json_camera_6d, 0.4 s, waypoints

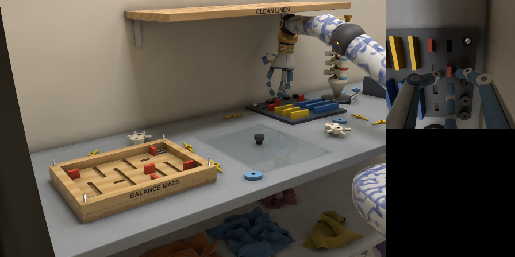R 320 -134 1559, -12 97 21, -1 -21 98, 25, tips 0 -20 146, 18 10 147, -18 10 147. Base. Camera 433, -3 -95 -32
{"arm": {"position": [0.320, -0.134, 1.559], "rotation": [-0.992, -0.118, -0.034, -0.008, -0.210, 0.978], "gripper": 0.025, "thumb": [0.000, -0.020, 0.146], "index": [0.018, 0.010, 0.147], "middle": [-0.018, 0.010, 0.147]}, "base": [0.000, 0.000, 0.000]}

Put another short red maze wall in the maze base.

{"arm": {"position": [0.332, -0.132, 1.562], "rotation": [-0.997, -0.076, 0.013, 0.031, -0.239, 0.971], "gripper": 0.025, "thumb": [0.000, -0.020, 0.146], "index": [0.018, 0.010, 0.147], "middle": [-0.018, 0.010, 0.147]}, "base": [0.000, 0.000, 0.000]}
